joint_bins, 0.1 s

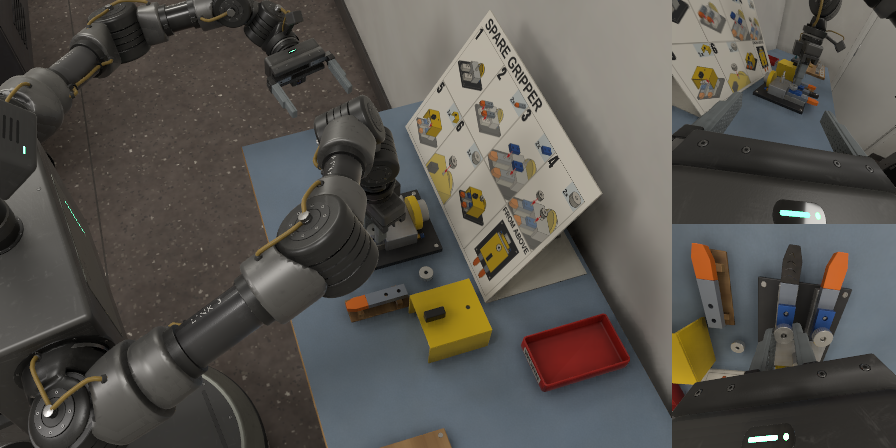R joints 111 1 -114 74 -73 26 152, 585 -56 68, 0 0 -100, -19 98 0, 24. L joints 63 49 -55 77 -49 50 -130, 613 224 121, 10 -99 -12, -99 -10 5, 110. Torso joints 636. Base. Camera 263 -701 1190, 20 51 -84, 90 -43 -5

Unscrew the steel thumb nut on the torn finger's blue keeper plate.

130 127 124 128 132 131 105 0 128 128 128 128 128 128 128 255 128 128 128 128
